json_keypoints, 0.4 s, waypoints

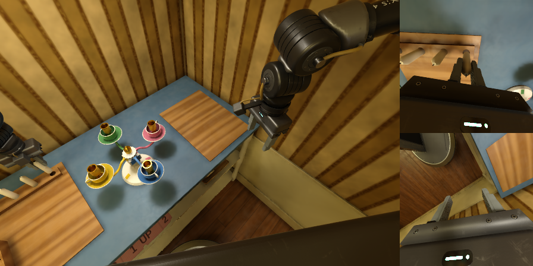R 411 -234 1080, 0 0 -100, 97 24 0, 70. L 555 559 864, 1 0 -100, 43 -91 0, 19. Base. Camera 124 -11 1527, 59 -10 -80, -16 -99 0
{"right": {"points": [410.5, -234.1, 1200.2, 367.0, -244.6, 1080.2, 454.3, -223.5, 1080.3]}, "left": {"points": [553.6, 559.5, 984.5, 562.9, 541.6, 864.6, 546.2, 577.2, 864.4]}, "base": [0.0, 0.0, 0.000]}

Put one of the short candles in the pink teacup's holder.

{"right": {"points": [409.7, -234.5, 1200.5, 366.3, -244.9, 1080.3, 453.6, -223.8, 1080.6]}, "left": {"points": [554.7, 539.6, 1127.4, 557.5, 528.8, 1007.5, 553.6, 548.7, 1007.3]}}
